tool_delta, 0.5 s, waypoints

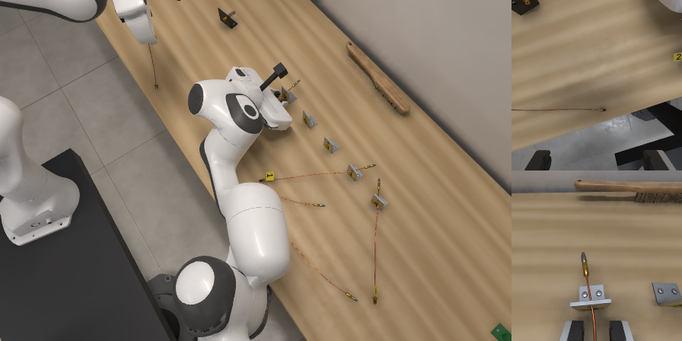R -11 915 611, 65 64 40, 52 0 -85, 22. L -325 743 729, 9 100 -1, 25 -3 -97, 80. Camera 954, -7 91 40, 100 8 0

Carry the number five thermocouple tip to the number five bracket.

R512512477498499502493 L500500500
